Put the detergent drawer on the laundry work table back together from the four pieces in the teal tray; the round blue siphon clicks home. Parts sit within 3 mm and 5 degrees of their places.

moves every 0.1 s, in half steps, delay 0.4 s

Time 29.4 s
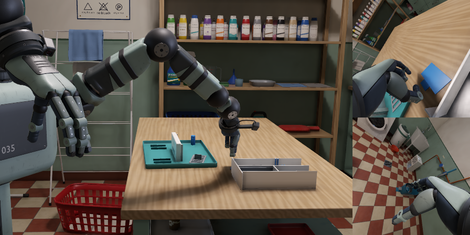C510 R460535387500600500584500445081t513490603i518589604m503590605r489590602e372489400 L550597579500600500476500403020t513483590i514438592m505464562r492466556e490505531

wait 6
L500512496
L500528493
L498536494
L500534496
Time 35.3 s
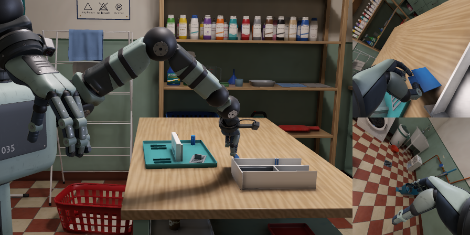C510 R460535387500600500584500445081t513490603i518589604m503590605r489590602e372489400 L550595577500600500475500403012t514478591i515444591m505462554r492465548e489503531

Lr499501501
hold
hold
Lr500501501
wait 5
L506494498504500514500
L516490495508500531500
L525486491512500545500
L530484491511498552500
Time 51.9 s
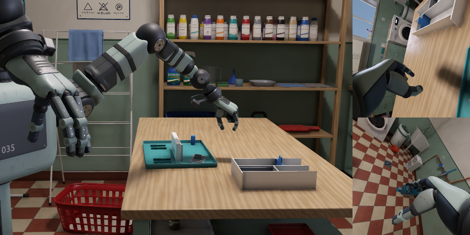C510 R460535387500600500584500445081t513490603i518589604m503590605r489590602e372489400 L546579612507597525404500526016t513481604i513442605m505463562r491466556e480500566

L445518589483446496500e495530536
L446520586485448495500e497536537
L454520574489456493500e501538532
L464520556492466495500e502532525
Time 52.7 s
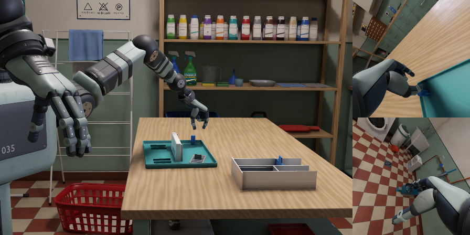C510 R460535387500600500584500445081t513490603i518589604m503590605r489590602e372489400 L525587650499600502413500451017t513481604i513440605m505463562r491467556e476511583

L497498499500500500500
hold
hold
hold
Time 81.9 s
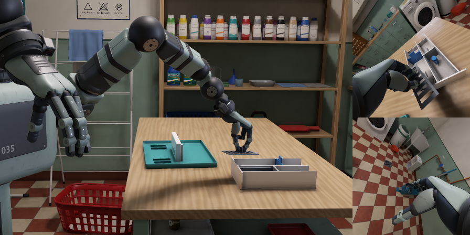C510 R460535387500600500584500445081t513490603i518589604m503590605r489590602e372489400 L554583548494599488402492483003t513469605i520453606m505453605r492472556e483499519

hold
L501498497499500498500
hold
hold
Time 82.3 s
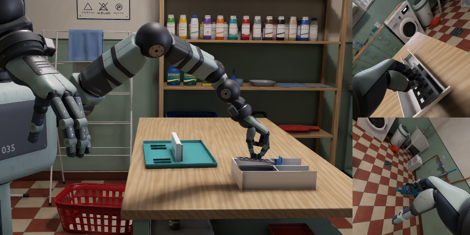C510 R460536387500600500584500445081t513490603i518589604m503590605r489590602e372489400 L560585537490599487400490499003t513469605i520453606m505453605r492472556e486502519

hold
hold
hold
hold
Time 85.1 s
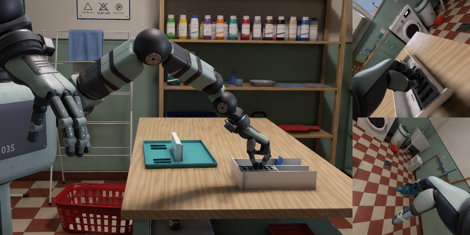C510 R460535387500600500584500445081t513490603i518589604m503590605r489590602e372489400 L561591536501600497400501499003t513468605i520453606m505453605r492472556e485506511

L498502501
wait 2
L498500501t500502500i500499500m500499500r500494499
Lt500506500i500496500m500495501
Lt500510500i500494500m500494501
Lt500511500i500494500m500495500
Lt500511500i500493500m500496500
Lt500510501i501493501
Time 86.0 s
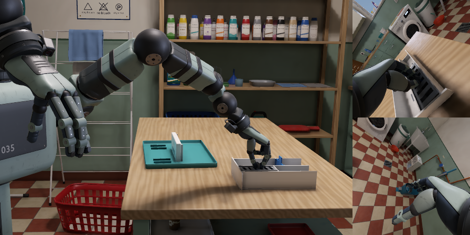C510 R460535387500600500584500445081t513490603i518589604m503590605r489590602e372489400 L561591536500600497400500499003t513468604i520452606m505452605r492469555e485506511

Lt500507501m500499500
L498496501t500501500i500497500m500501499
L498488501t501486497i499504499m500507498r500500499
L498476501t503473491i498512496m499512495r500500497
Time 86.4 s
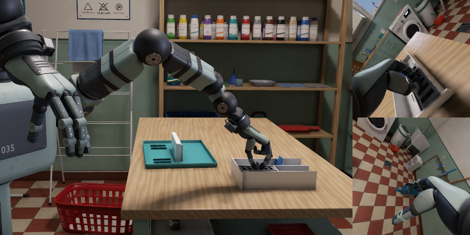C510 R460535387500600500584500445081t513490603i518589604m503590605r489590602e372489400 L561591536501600497400500499016t513476604i519448605m505446605r492466555e485506511

L498468501t505463482i498519493m499517491
L497472502t499508503i501496502m500494502r500500502
L498478501t498516506i501493502r500500503
Li500494502
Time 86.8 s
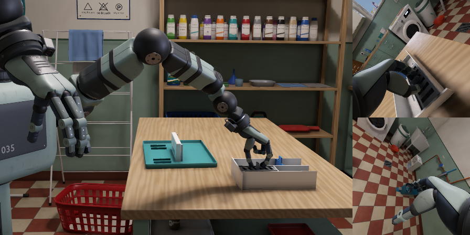C510 R460536387500600500584500445081t513490603i518589604m503590605r489590602e372489400 L561590536500600497400500499012t513473603i519447604m505450604r492466555e484504511

hold
hold
hold
hold
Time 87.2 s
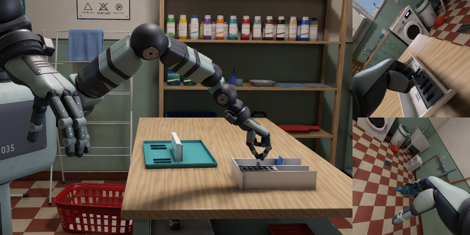C510 R460535387500600500584500445081t513490603i518589604m503590605r489590602e372489400 L561584536500600497400500499009t513470603i520448605m505449605r492466555e483502512

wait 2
L506500491
L514502481
L517508475
L516512476
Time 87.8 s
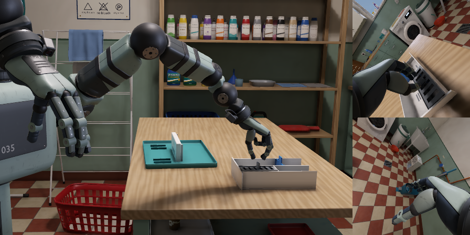C510 R460535387500600500584500445081t513490603i518589604m503590605r489590602e372489400 L561584536500600497400500499016t513475604i520446605m505446605r492466556e483502512

L508518483
L502520492
L499514498
L498508504
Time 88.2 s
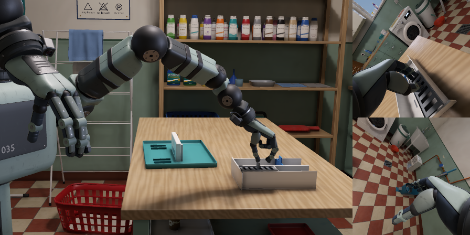C510 R460536387500600500584500445081t513490603i518589604m503590605r489590602e372489400 L565586532500600497400500499016t513475604i520446605m505446605r492466556e484504510

L497504507
L498502508
L498500508
hold
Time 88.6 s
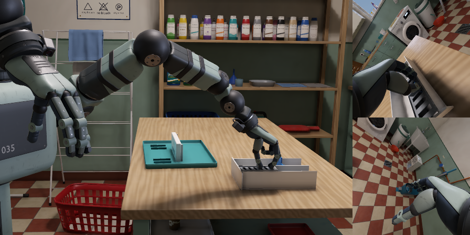C510 R460535387500600500584500445081t513490603i518589604m503590605r489590602e372489400 L565590531500600497400500499016t513475604i520446605m505446605r492466556e485506510

hold
L497496502
L497494499
L498492497
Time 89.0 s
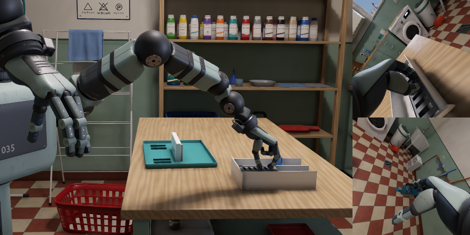C510 R460535387500600500584500445081t513490603i518589604m503590605r489590602e372489400 L565590532500600497400500499016t513475604i520446605m505446605r492466556e486507511

L498482497
L496472498e491494494
L494468499
L494468499
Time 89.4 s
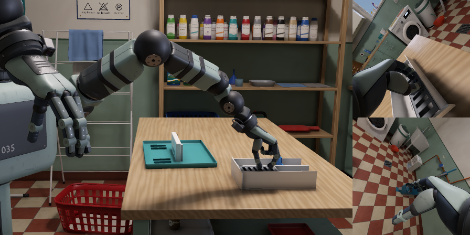C510 R460535387500600500584500445081t513490603i518589604m503590605r489590602e372489400 L565589532500600497400500499016t513475604i520446605m505446605r492466556e485506510

L496476500
L497486502
hold
hold
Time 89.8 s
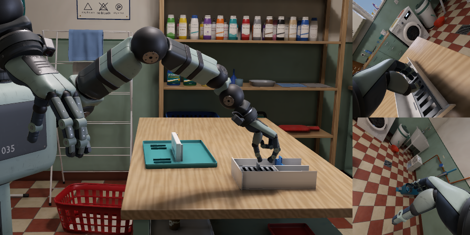C510 R460536387500600500584500445081t513490603i518589604m503590605r489590602e372489400 L565583531500600497400500499016t513475604i520446605m505446605r492466556e483504510

L498498501
hold
hold
hold
L482494523t500504500i500496500m500497500
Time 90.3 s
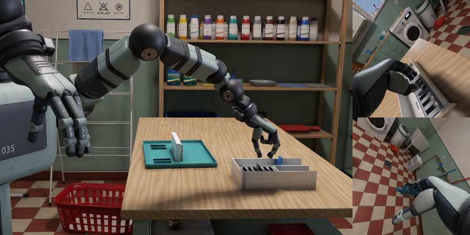C510 R460536387500600500584500445081t513490603i518589604m503590605r489590602e372489400 L564582531500600497400500499016t513475604i520446605m505446605r492466556e482503510

L463490550t500507500i500493500m500493500
L446488572500498500500t500507500i500493500
L437488587
L431490593502498499500
L431494593e497480540
L432496590501498502500
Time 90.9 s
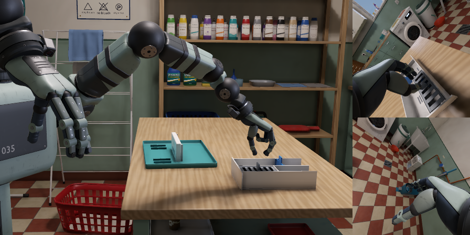C510 R460536387500600500584500445081t513490603i518589604m503590605r489590602e372489400 L559580538501600497400500499025t513479604i520442605m505442605r492466556e481499513

L432500590501496502500
L433500592501496502500
L431500593501498502500
L431502593501498502500
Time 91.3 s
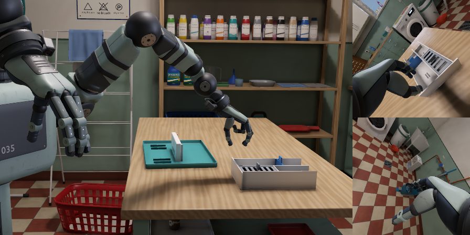C510 R460535387500600500584500445081t513490603i518589604m503590605r489590602e372489400 L545578558501600498400501497030t512482604i520439605m505439605r492466556e479493523

L432506590501496502500e496498569
L432506590e494502570
L432508590503498501500
L432510590
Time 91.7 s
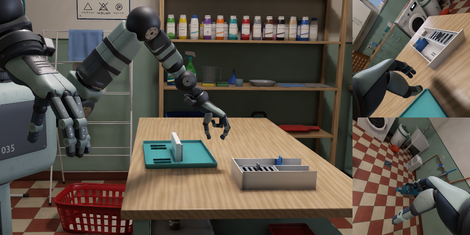C510 R460535387500600500584500445081t513490603i518589604m503590605r489590602e372489400 L531578578500600498400500495030t512482604i520439605m505439605r492466556e478490538

L435512588500498500500
L444512576
L455512559e498522549
L470508538e510524527
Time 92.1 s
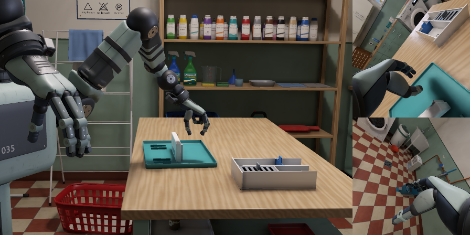C510 R460536387500600500584500445081t513490603i518589604m503590605r489590602e372489400 L516580598500600500400500493030t512482604i520439605m505439605r492466556e475491555

L481504522e510518515
L489500509
hold
hold
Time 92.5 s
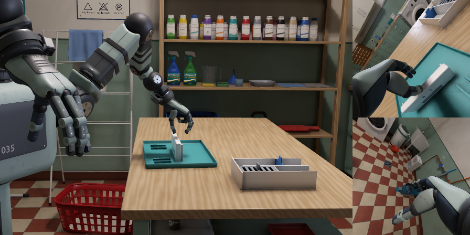C510 R460535387500600500584500445081t513490603i518589604m503590605r489590602e372490400 L505583614500600499400500492030t512482604i520439605m505439605r492466556e474495567

hold
hold
hold
hold
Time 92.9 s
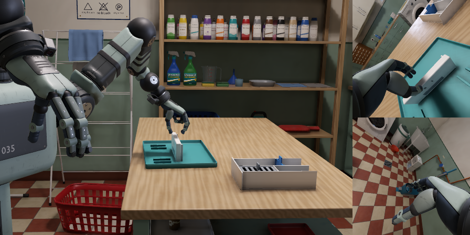C510 R460535387500600500584500445081t513490603i518589604m503590605r489590602e372490400 L504583616500600500400500492030t512482604i520439605m505439605r492466556e474496569

L497496499
hold
hold
hold
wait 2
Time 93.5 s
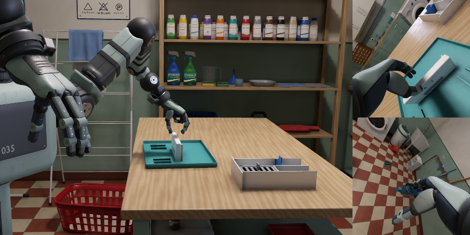C510 R460535387500600500584500445081t513490603i518589604m503590605r489590602e372489400 L504583616500600499400500492030t512482604i520439605m505439605r492466556e474496569

hold
L499512498501498502500
L498526497500498504500
L498528497
L497522499
L497514499
L497508499
hold
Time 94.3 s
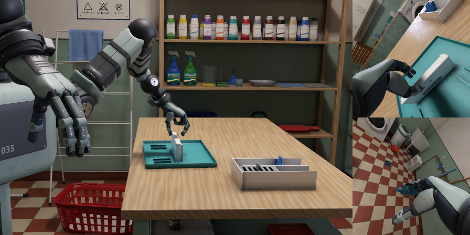C510 R460535387500600500584500445081t513490603i518589604m503590605r489590602e372489400 L504587615498600500400498491030t512482604i520439605m505439605r492466556e476498569

hold
hold
Lt500497500i500504500m500504500
Lt500495500i500505500m500505500
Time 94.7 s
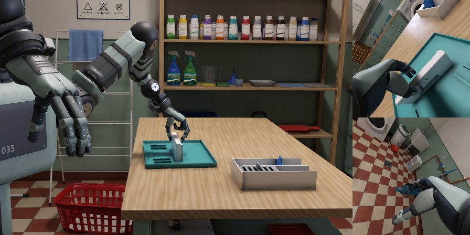C510 R460535387500600500584500445081t513490603i518589604m503590605r489590602e372489400 L504590615498600500400498491030t512482604i520439605m505439605r492466556e476499570

Li500505500m500505500
Lt500496500i500505500m500505500
Lt500496500i500505500m500505500
Li500505500m500505500
Lt500501500i500506500m500501500
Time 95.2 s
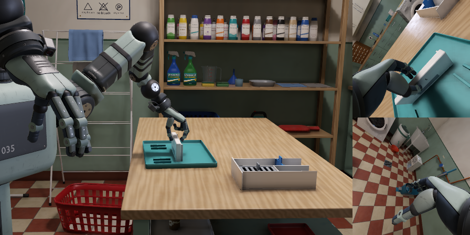C510 R460535387500600500584500445081t513490603i518589604m503590605r489590602e372490400 L504590615498600500400498491022t513478604i520443605m505444605r492466556e476499570

Lt500497499i500502499m500502499
Lt501489497i499504498m500504498r500500498
Lt502482494i499506497m500507496
Lt502482495m500507497r500500497
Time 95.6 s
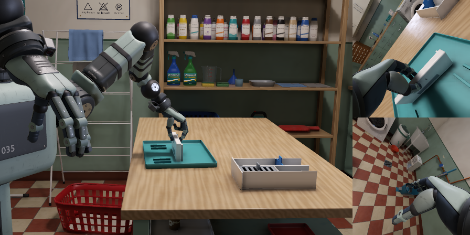C510 R460535387500600500584500445081t513490603i518589604m503590605r489590602e372489400 L504590615498600500400498491017t512477605i520448606m505447606r492466556e476499570

Li499508498m500508497
Lr500500498
Lr500500498
Li498508497r500500498
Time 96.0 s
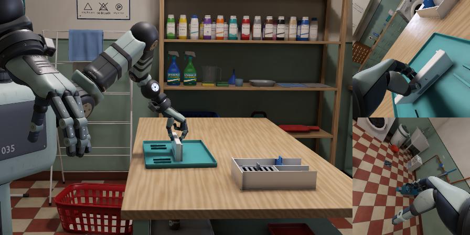C510 R460535387500600500584500445081t513490603i518589604m503590605r489590602e372489400 L504590615498600500400498491014t513475604i520448605m506448605r492466553e476499570

L497494499
L497486499r500500498
L497478499
L497470499
L497468499r500499498
L497474499
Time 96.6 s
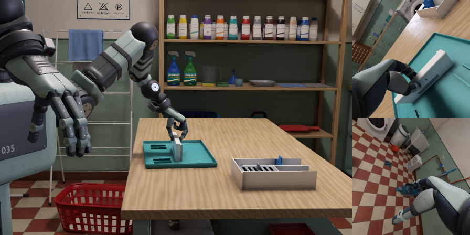C510 R460535387500600500584500445081t513490603i518589604m503590605r489590602e372490400 L504589615498600500400498491014t513475604i520448605m506448605r492466550e476498569

L497482499
L498488501
Lr499499499
hold
